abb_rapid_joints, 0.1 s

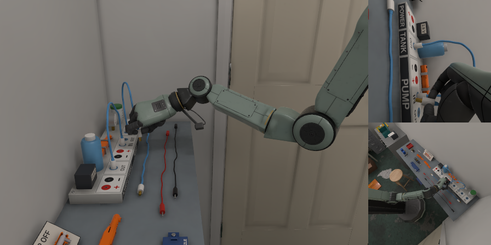R joints 0 13 92 40 -52 -93, 735 103 72, 71 -7 -70, 30 93 21, 1, tips 23 40 129, 25 68 129, 8 53 76, -14 51 68. Torso joints 695. Base. Camera 106 768 467, 51 -77 -37, -84 -55 0
MoveAbsJ [0.2,12.8,91.7,39.7,-52.1,-92.6], vmax, fine, tool0;
g_MoveTo 1.2;
Set_thumb [22.8,40.3,128.6];
Set_index [24.6,68.2,129.2];
Set_middle [8.1,53.2,76.2];
Set_ring [-14.0,51.3,68.3];
Set_torso [695.0];
Set_base [0.0,0.0,0.0];

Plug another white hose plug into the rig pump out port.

MoveAbsJ [-1.6,14.1,88.4,38.1,-44.0,-98.7], vmax, fine, tool0;
g_MoveTo 0.0;
Set_thumb [25.3,62.5,116.1];
Set_index [28.9,48.7,117.6];
Set_middle [8.1,53.1,76.4];
Set_ring [-13.9,51.2,68.9];
